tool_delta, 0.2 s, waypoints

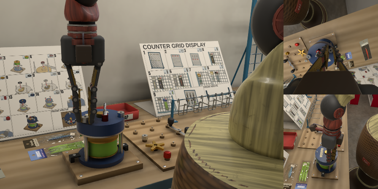R -129 230 634, 0 100 0, -97 0 -23, 15. Camera 385, 1 28 96, 100 -2 0

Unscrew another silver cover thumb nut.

R500500499500500447515
